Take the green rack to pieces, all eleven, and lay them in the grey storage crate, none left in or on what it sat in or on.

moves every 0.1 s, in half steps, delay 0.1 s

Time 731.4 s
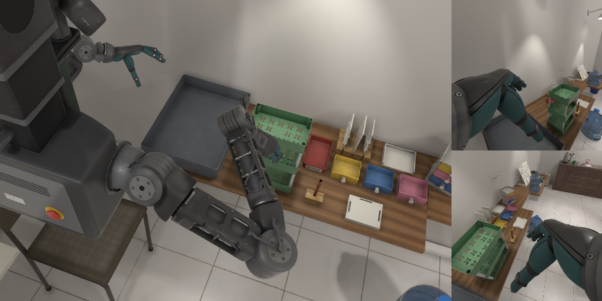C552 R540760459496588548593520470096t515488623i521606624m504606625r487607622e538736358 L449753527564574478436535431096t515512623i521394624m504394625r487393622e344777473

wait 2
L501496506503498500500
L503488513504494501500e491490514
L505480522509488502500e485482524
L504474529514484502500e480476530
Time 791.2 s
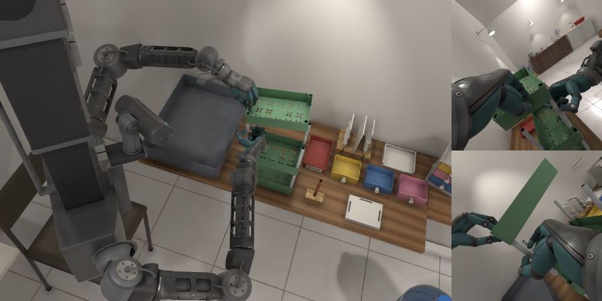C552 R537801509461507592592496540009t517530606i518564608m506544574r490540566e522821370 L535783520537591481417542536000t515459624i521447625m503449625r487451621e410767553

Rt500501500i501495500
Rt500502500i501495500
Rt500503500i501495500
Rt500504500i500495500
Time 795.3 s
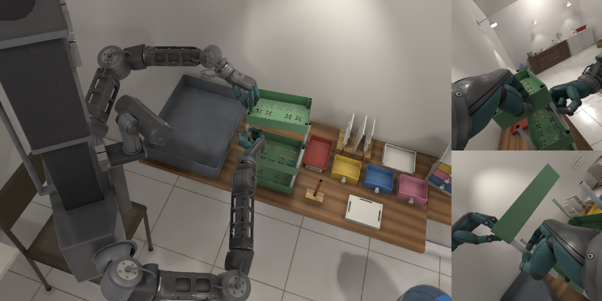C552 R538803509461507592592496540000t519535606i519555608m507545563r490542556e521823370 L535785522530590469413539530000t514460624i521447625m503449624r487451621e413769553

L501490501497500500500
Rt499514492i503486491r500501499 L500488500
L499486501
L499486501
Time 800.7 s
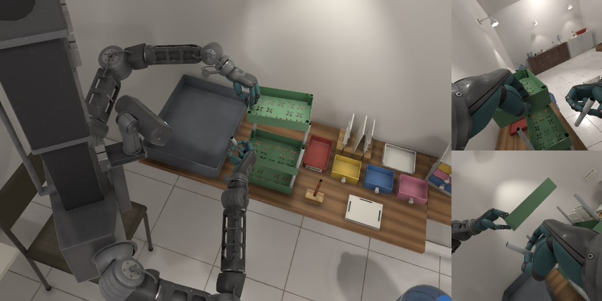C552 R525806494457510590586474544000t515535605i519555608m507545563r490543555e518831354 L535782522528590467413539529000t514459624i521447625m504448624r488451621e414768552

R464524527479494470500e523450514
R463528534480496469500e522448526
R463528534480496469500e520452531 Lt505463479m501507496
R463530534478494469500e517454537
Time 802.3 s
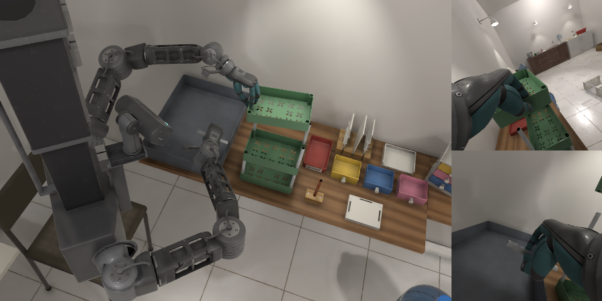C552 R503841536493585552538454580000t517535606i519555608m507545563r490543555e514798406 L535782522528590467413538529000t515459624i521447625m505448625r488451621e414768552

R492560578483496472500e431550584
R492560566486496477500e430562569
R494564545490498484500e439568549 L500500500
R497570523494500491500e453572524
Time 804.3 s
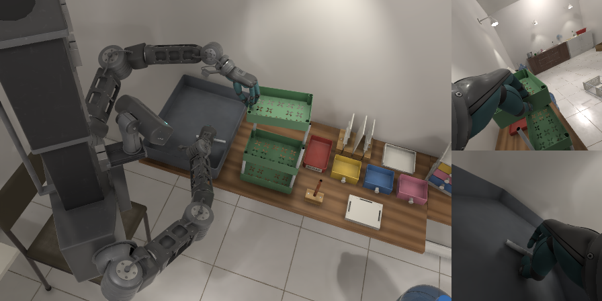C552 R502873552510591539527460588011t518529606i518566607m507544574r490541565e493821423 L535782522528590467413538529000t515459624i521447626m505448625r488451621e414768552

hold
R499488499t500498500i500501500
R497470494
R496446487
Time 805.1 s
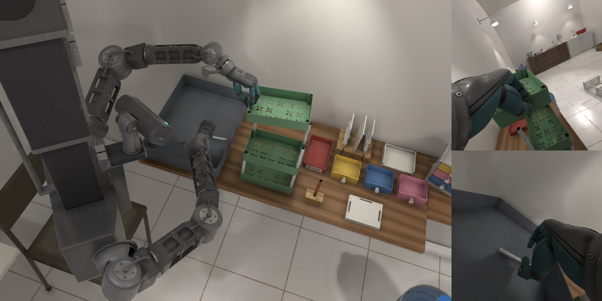C552 R501857548510591539527459587013t518527606i518566608m507544574r490541566e502815418 L535782522528590467413539529000t515459624i521447626m505448625r488451621e414768552

R503458421503500500500e557492427
R505472408e554498418
R506478401503500500500e550500411
R508480400
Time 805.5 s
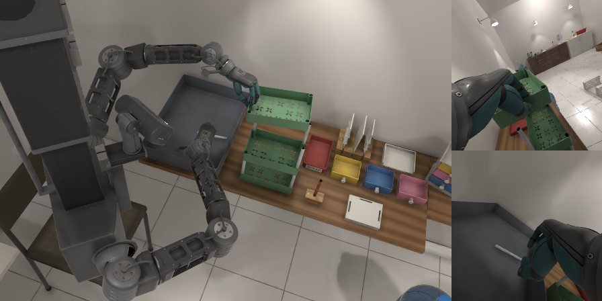C552 R501846531511591541526458587013t518527606i518566608m507544574r490541566e514812403 L535782522528590467413539529000t515459624i521447626m505448625r488451621e414768552

R508482400
R508482400503500500500
R508482400503502500500e525496405
R506482404e521488407
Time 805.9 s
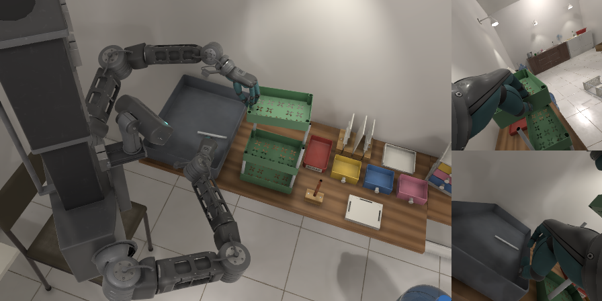C552 R503841507512589544526455585013t518527606i518566608m507544574r490541566e523813378 L535782522528590467413539529000t515459624i521447626m505448625r488451621e414768552

R506482412500500500500e513486414
R505488436
R503494460500500500500
R502498484
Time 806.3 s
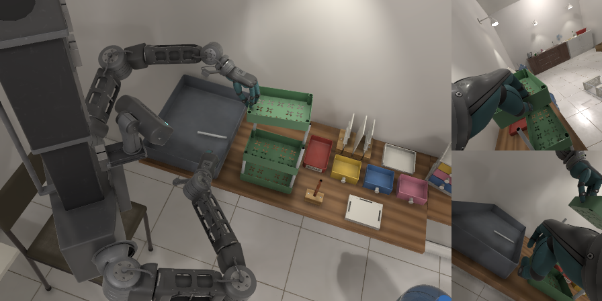C552 R504838491513589544526454585013t518527606i518566608m507544574r490541566e525811365 L535782521528590466413539529000t515459624i521447626m505448625r488451621e414768552

hold
R500500500500500500500
R500500500
R501500499t499494500i499506500 L499500501
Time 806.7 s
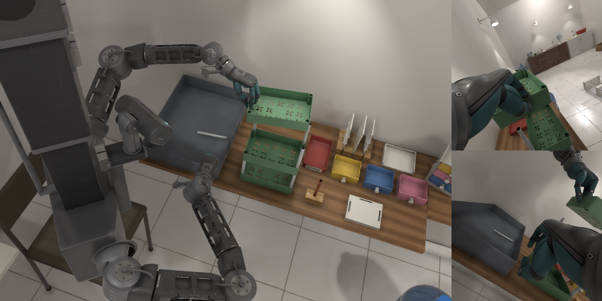C552 R504837489513589544526454585013t518527606i518566608m507544574r490541566e525811363 L535782522528590467413538529000t515459624i521447626m505448625r488451621e414768552

R510500493t497486506i497517508 L493500507497498497500
R523500483t498482514i498525517 L481502515493494493500
R540502466t499474517i499530515 L466506528487488484500
R557502452503500500500t501474511 L453510541483484480500
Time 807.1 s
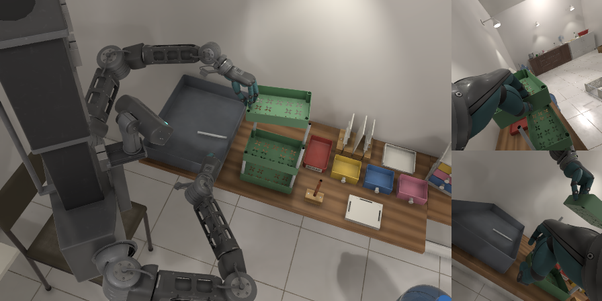C552 R507837486513589544526454585040t516512617i515589622m507544574r490541566e525810357 L533782524533588464413543525000t515459624i521447626m505448625r488451621e407772555

R570502445t502481503i501511499 L444512546479482479500
R577502444t499492499i500503499e489478424 L443510548478480477500
R582500447501502499500t499497499e488472433 L442510549479480476500
R585500453e488472442 L442512549479480476500
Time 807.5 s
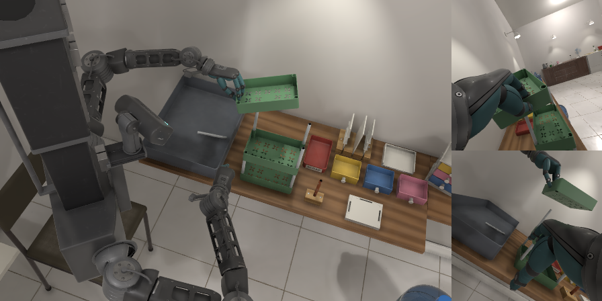C552 R522837474514588546526452584069t516489623i515603625m507544574r490541566e523806341 L522784534552574458419559505000t515459624i521447626m505449625r488451621e388784558

R589502460501500499500e489472455 L442514549479480476500
R589502465501500499500e492470469 L443514548478480477500
R578500471 L446516545480480480500
R564500476 L449522542483478486500
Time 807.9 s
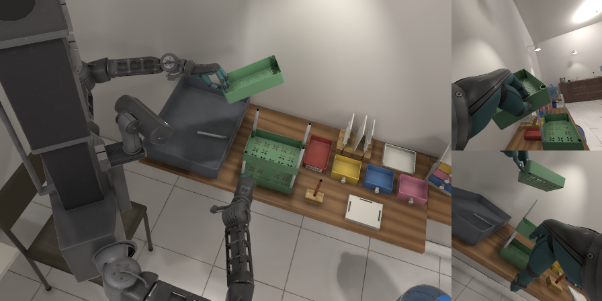C552 R539838466515587547526451583071t516488623i515605624m507544574r490541566e521801334 L511786543568559457430570485000t515459624i521446626m505449625r488452621e374793556

R545500483 L453534538487474496500m500506497r501505497
R528500492 L460542534493474504500
R513500496501500499500 L472532522496482507500
L484520513499488507500
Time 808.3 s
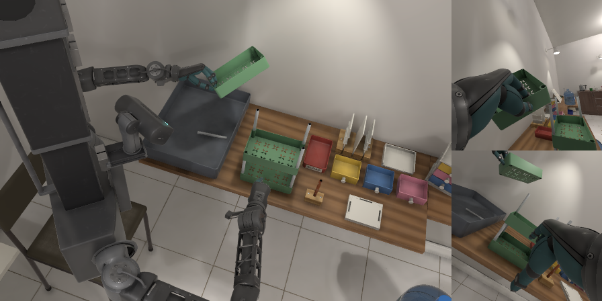C552 R550837462515587548526450583071t516488623i515605624m507544574r490541566e520797332 L501794552578552466438570465000t515459624i521446626m504449625r488452621e359798550

L490514510500492506500
L491514508501492504500
L493514507501492504500
L491516506500492506500r500504498
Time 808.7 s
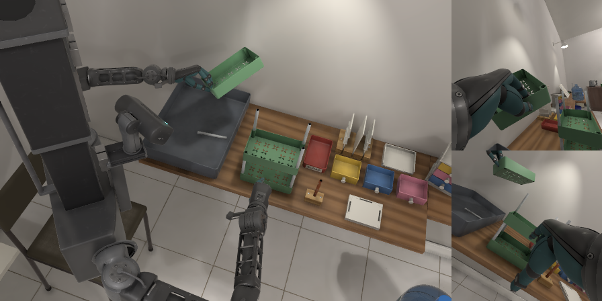C552 R550837462515586548526450582071t516488623i515605624m507544574r490541566e520797332 L499796555578555471438568461000t515459624i521446626m504449625r488452621e357795548

L491514506500492506500
L490518507501492507500
L489524508500488508500
L486530511500486511500
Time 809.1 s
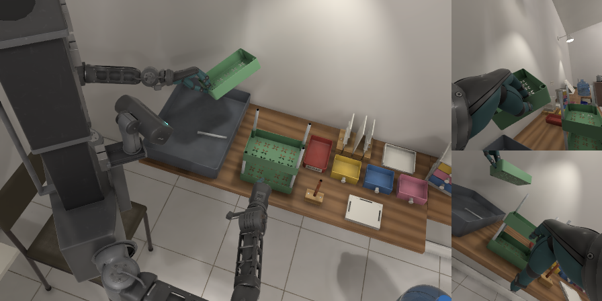C552 R550837462515586548526450582071t516488623i515605624m507544574r490541566e520797332 L497800556577559476437565457000t515459624i521446626m504449625r487452621e355784546

L484534513500484511500e503432483
L480538517498480513500e506434480
L474550522498474518500e514426477
L469558525498472521500e520426478
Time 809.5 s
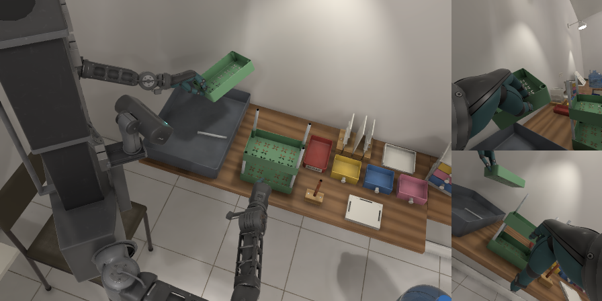C552 R550837462515586548526450582071t516488623i515605624m507544574r490541566e520797332 L493808560574565485438559448000t515459624i521446626m504449625r487452621e356769543

L467560527500470523500e526438483
L469562528500468523500e530452490
L469562528498468521500
L469562528498470521500
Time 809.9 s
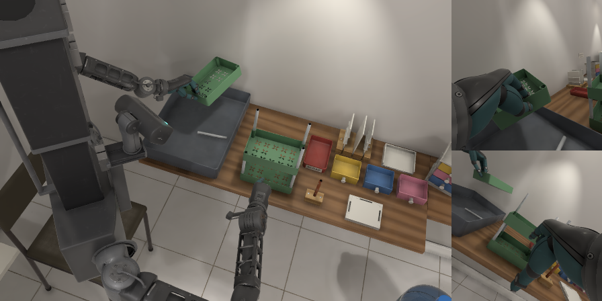C552 R550837462515586548526450582071t516488623i515605624m507544574r490541566e520797332 L485822566564577500442548434000t515459624i521446626m504449625r487452621e361756539

L470560529498470521500
L471558528498470521500e559466500
L473558527498470521500
L477548522500476517500
